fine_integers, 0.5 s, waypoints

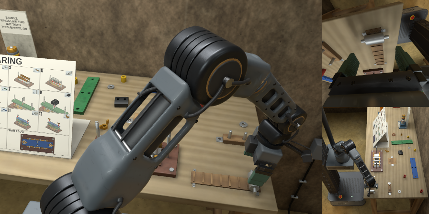R 369 -355 930, 0 16 -99, -100 1 0, 94. Base. Camera -189 -148 1522, 80 8 -60, 13 -99 3
36913,-35458,92993,-21336,21448,1743,9353,0,0,0

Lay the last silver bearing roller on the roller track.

36676,-36906,91585,-21278,21367,1817,9353,2,0,-3
